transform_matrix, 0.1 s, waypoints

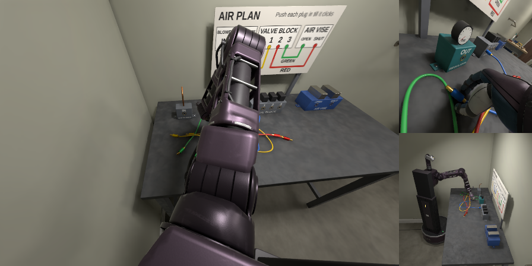R 160 -610 14, 16 -16 -97, -71 -71 0, 29, tips 13 19 104, 20 60 105, 6 60 105, -9 34 55, -18 33 50. Base. Head -71 48. Camera 75 -78 531, 22 -63 -74, -95 -32 0
matrix: 0.688 -0.708 0.158 0.160 -0.689 -0.706 -0.164 -0.610 0.228 0.004 -0.974 0.014; gripper: 0.029; thumb: 0.013 0.019 0.104; index: 0.020 0.060 0.105; middle: 0.006 0.060 0.105; ring: -0.009 0.034 0.055; little: -0.018 0.033 0.050
base: 0.000 0.000 0.000
head: -1.241 0.835

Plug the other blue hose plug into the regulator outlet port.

matrix: 0.688 -0.708 0.160 0.162 -0.689 -0.706 -0.165 -0.611 0.230 0.003 -0.973 0.013; index: 0.020 0.061 0.105; middle: 0.006 0.061 0.105; little: -0.017 0.033 0.050
base: 0.001 0.000 0.001
head: -1.235 0.835
